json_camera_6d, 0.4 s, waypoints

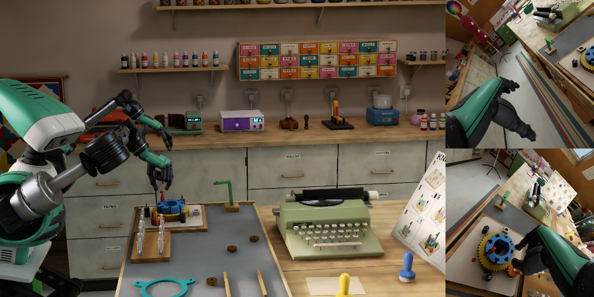R -203 126 1898, 3 97 23, 100 -2 -5, 10, tips 15 29 125, 15 65 125, 6 44 71, -10 41 64, -22 40 58. L -263 -1 2188, 2 97 22, -100 4 -7, 96, tips 15 12 123, 21 -106 124, 4 -106 125, -13 -107 122, -28 -104 102. Base. Camera 701, -2 -97 -23
{"right": {"position": [-0.203, 0.126, 1.898], "rotation": [0.046, -0.230, 0.972, 0.999, -0.018, -0.051], "gripper": 0.010, "thumb": [0.015, 0.029, 0.125], "index": [0.015, 0.065, 0.125], "middle": [0.006, 0.044, 0.071], "ring": [-0.010, 0.041, 0.064], "little": [-0.022, 0.040, 0.058]}, "left": {"position": [-0.263, -0.001, 2.188], "rotation": [0.076, 0.220, -0.973, -0.997, 0.037, -0.070], "gripper": 0.096, "thumb": [0.015, 0.012, 0.123], "index": [0.021, -0.106, 0.124], "middle": [0.004, -0.106, 0.125], "ring": [-0.013, -0.107, 0.122], "little": [-0.028, -0.104, 0.102]}, "base": [0.000, 0.000, 0.000]}

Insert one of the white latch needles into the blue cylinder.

{"right": {"position": [-0.203, 0.147, 1.852], "rotation": [-0.555, -0.181, 0.812, 0.831, -0.146, 0.536], "gripper": 0.010, "thumb": [0.015, 0.029, 0.125], "index": [0.015, 0.064, 0.126], "middle": [0.006, 0.044, 0.074], "ring": [-0.010, 0.040, 0.066], "little": [-0.021, 0.040, 0.059]}, "left": {"position": [-0.263, -0.001, 2.189], "rotation": [0.077, 0.230, -0.970, -0.997, 0.038, -0.070], "gripper": 0.096, "thumb": [0.015, 0.012, 0.123], "index": [0.021, -0.106, 0.124], "middle": [0.004, -0.106, 0.125], "ring": [-0.013, -0.107, 0.122], "little": [-0.028, -0.104, 0.102]}, "base": [0.000, 0.000, 0.000]}
